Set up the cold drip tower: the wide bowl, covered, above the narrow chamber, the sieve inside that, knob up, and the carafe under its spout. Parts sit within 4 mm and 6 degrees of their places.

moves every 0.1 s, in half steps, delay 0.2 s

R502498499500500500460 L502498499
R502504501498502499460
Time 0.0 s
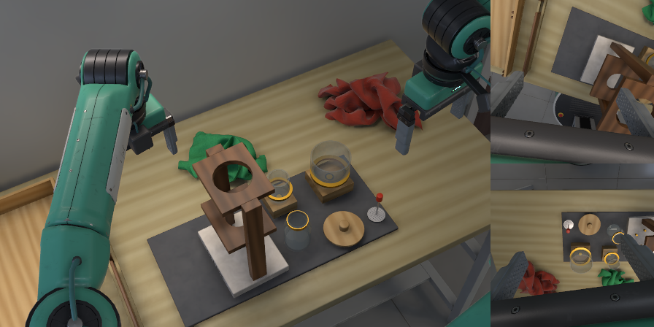C552 R560691413500600500419500441110e645650447 L441707411499600500580501560110e441664319

R501514504497506497460
R499532512493510496460 L501498498
R499550518490516493471
R499566525484524491500e499536518
R498576529482528491500e500542521
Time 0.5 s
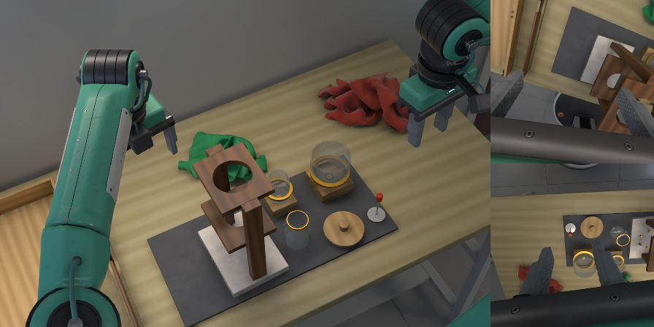C552 R560697415502600496416500446038e645652449 L441707411500600500580501560110e441664319

R498578531480528490500e500548523
R496578530479528492500e498552522
R495580532479528494500e503552519
R495580532479528494500e505552518
R493580531478528496500e503556518
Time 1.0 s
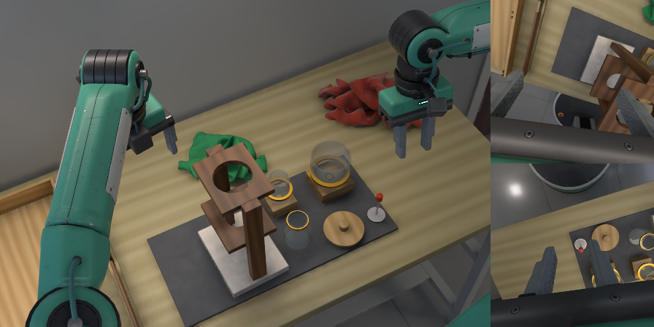C552 R559715423507597478406500467038e645664454 L441707411499600500580501560110e441664319

R494580529478528496500e504554516
R493578531478528498500
R491576531479528500500
R491578531479528500500
R491578531479528500500e506554508
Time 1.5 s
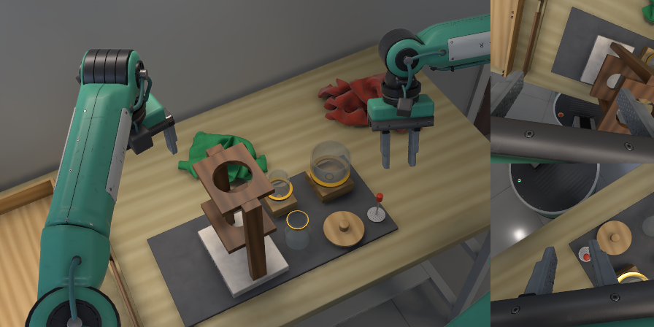C552 R557740433502589455400500495038e647678459 L441707411499600500580501560110e441664319

R492574529479528502500e505548505
R491566526481526503500
R492552521486520504500
R496532513493512504500
R498514506496506501500
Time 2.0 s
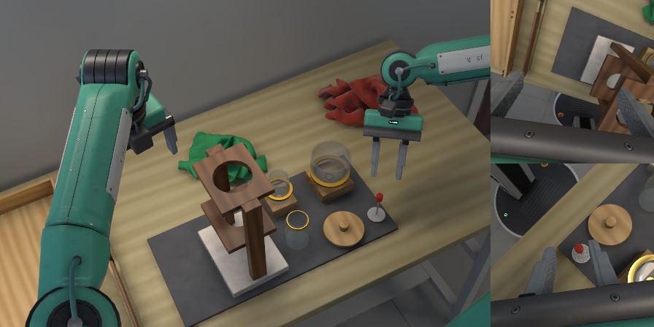C552 R554758440489579440402501518038e649692460 L441707411499600500580501560110e441664319

hold
hold
R501498498
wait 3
R501496496
hold
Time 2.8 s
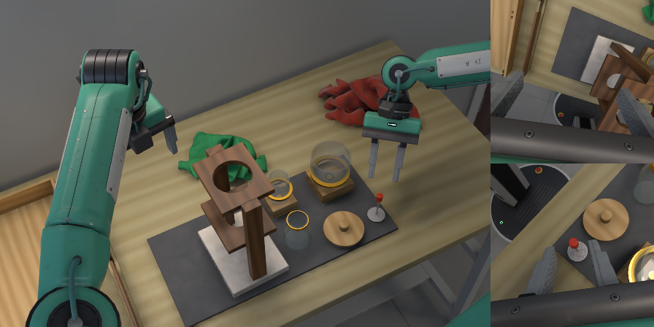C552 R553763442485577438403500524038e650696460 L441707411499600500580501560110e441664319

hold
R501500498
R500506494
R499514487502500501500
R497522482
R495526480
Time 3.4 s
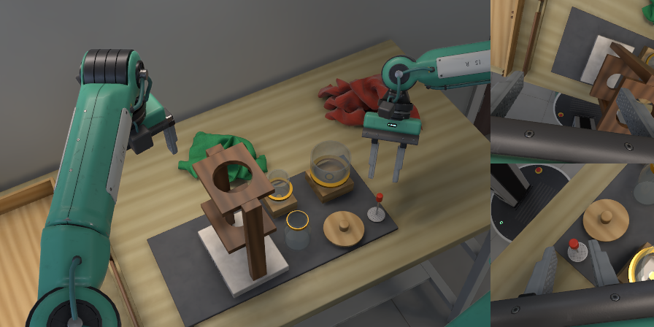C552 R553763442485577438403500524038e650696461 L441707411499600500580501560110e441664319

R495524480
R497520482
R498518485
R499514487
hold
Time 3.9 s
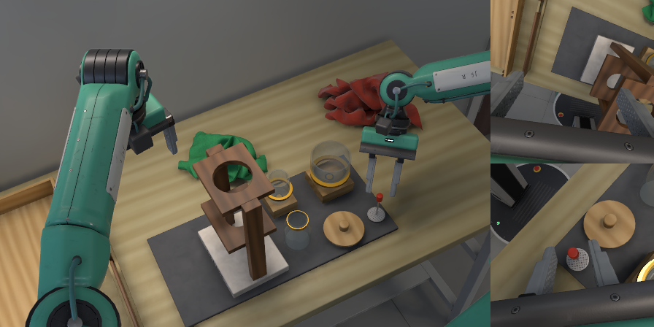C552 R552770437484577438403500524038e649699461 L441707411499600500580501560110e441664319

hold
R501498498500500500472
hold
hold
hold
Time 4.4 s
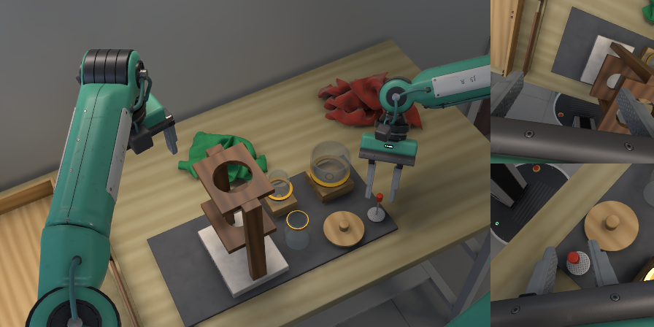C552 R552772436484577438403500524027e648700461 L441707411499600500580501560110e441664319

hold
R501488498e498490499 Le500504506
R499474498e500486500
R490458499499502502500e494480500
R477446500499506502500e489480501
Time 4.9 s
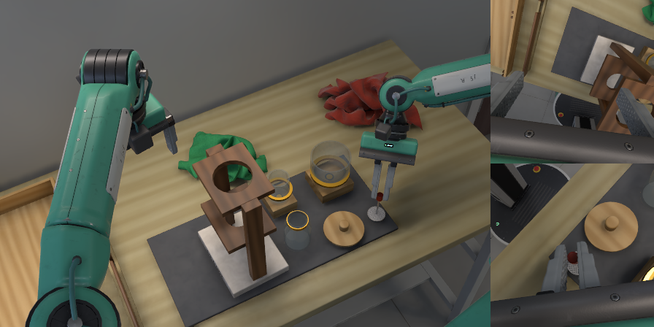C552 R552770436484577438403500524012e648699461 L441707411499600500580501560110e441664319

R454438500498510501500e474480503
R434438500496514501500
R420440503494516500500
R413440505493518502500
R410444508495518505500
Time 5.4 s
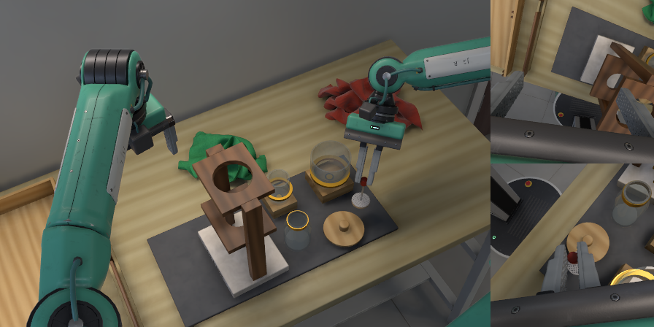C552 R540756436478575438405500532012e643694461 L441707411499600500580501560110e441665319

R411450515495518505500
R409460522495518503500e430492499
R407474530495518503500e422496497
R413488530497516503500
R426502527497514503500
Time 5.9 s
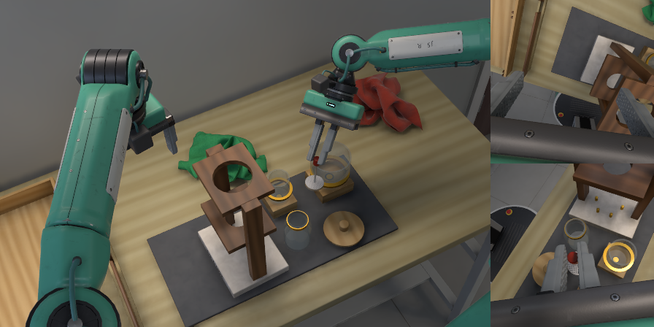C552 R515743441466571438412500548012e627691462 L441707411499600500580501560110e441665319

R448506521497510503500
R472506513499506502500
R490502506
R498500499
R502498499500502500500
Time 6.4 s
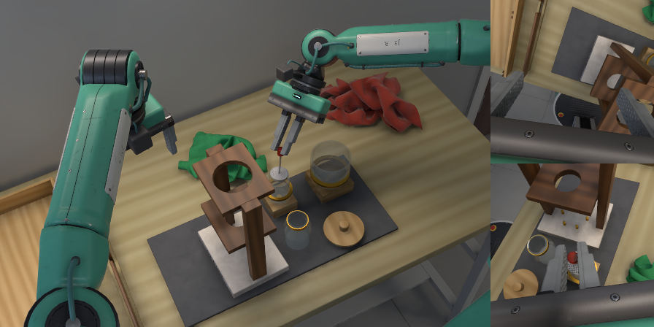C552 R500744447460569440417499555012e613693461 L441708411500600500580501560110e441664319

hold
hold
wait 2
R501502498
R501506498
R500508500
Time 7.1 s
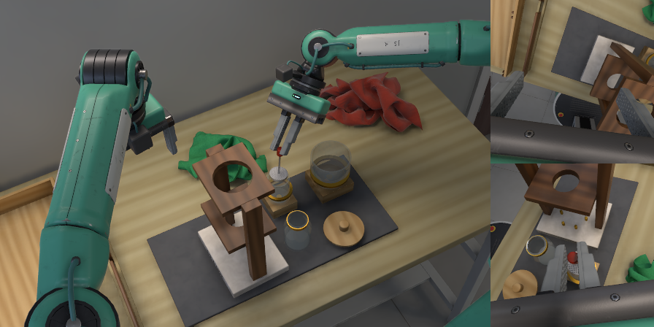C552 R500744447459569441417499556012e613693461 L441707411500600500580501560110e441664319

R500508500
R502510501
R504514501
R502520499502500499500
R499524496505500497500
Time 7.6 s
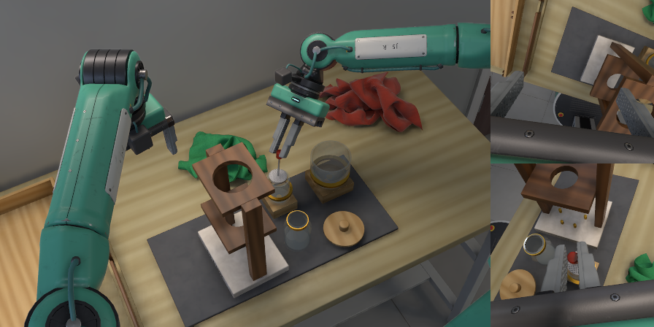C552 R500746447459569440417500556012e612694461 L441707411500600500580501560110e441664319

R498532493507500496500
R498540493510500494500e478502496
R498542491510500494500e476498495
R498538493508500494500e476504495
R499530496505500495500
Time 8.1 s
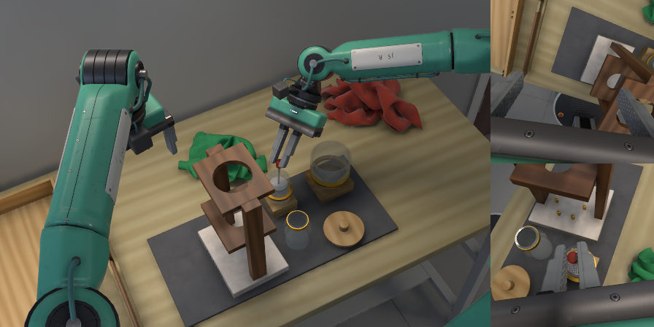C552 R499755447461573444417499556012e610696460 L441707411500600500580501560110e441665319

R501524496
R502516499502500501500
R502508499
hold
hold
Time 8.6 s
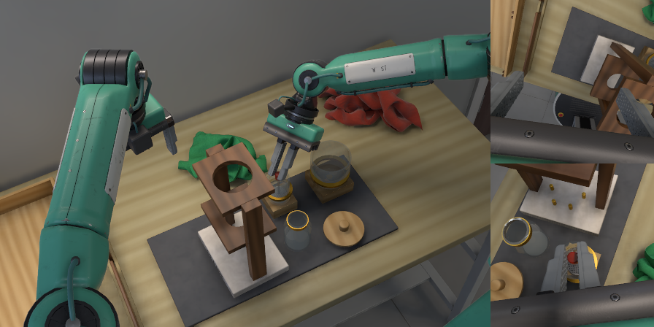C552 R499763446464577447417499556012e607697460 L441707411500600500580501560110e441664319

hold
R502498499500500500512
hold
hold
hold
R502492501
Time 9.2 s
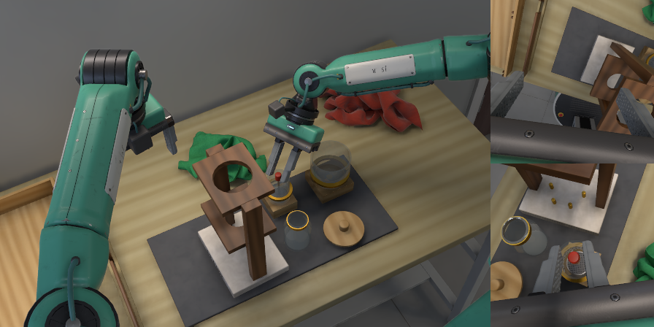C552 R499763446464577447417499556024e607697460 L441707411500600500580501560110e441664319

R505482505
R510472509
R516468509500502500500
R527472501498508501519
R540482490495514505500
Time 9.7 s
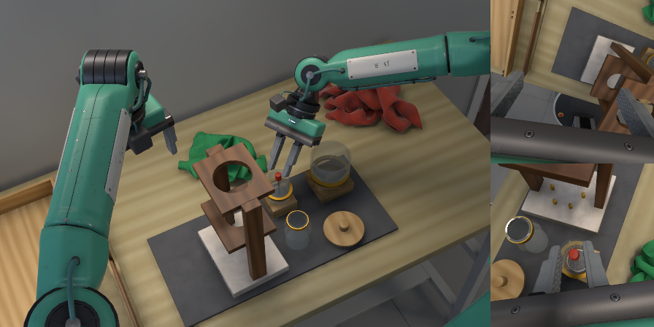C552 R500759447464577448417499556024e608696460 L441707411500600500580501560110e441664319

R556494476492520506500
R570508459492524508500
R575520448491528510500e601508503
R577530447489528511500e601508497
R577540453489528511500e593518493
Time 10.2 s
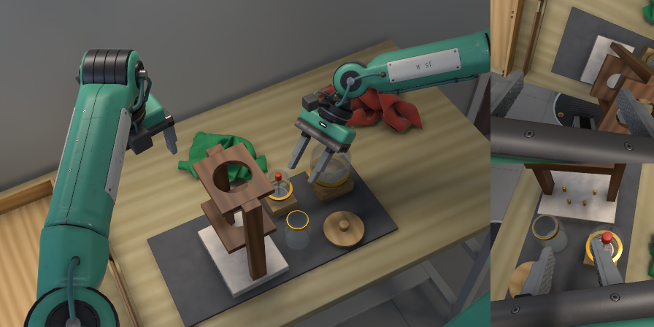C552 R513758441451572451428499570043e627694462 L441707411500600500580501560110e441664319

R574550465490528512500
R571554476492526512500
R562554486493524510500
R547544496496518507500
R530530498496512505500
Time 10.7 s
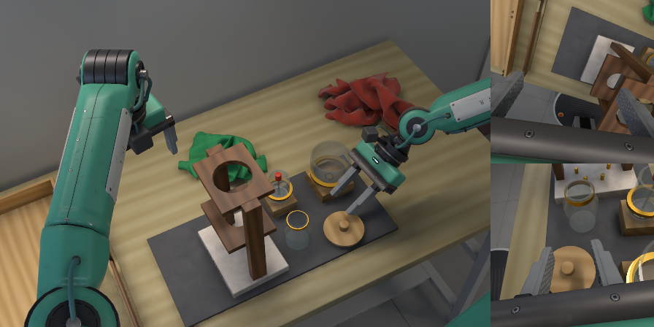C552 R533771432431561460449499586043e653699460 L441707411499600500580501560110e441664319

R515516498
R505504497500502500500
hold
R501498498
hold
